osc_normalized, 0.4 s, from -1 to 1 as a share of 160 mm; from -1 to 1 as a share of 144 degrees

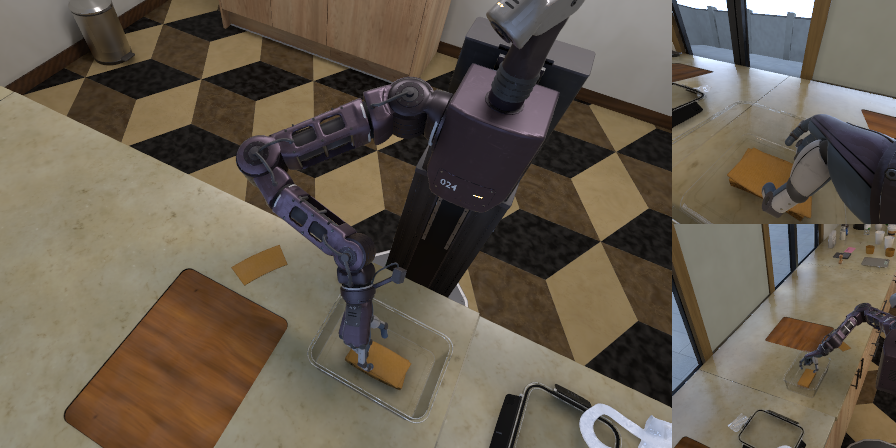R 457 -20 65, 0 55 -83, 100 2 2, 37, tips 14 5 98, 13 73 99, 5 37 56, -8 35 49, -19 34 44. Camera 717 -17 841, -51 -22 -83, -46 88 5

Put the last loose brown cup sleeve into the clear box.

[-0.071, -0.297, 0.283, 0.040, -0.075, 0.065, 0.00, 0.000, 0.000, 0.000, 0.000, 0.007, -0.005, 0.000, -0.009, 0.029, 0.001, -0.007, 0.030, 0.003, -0.006, 0.015]
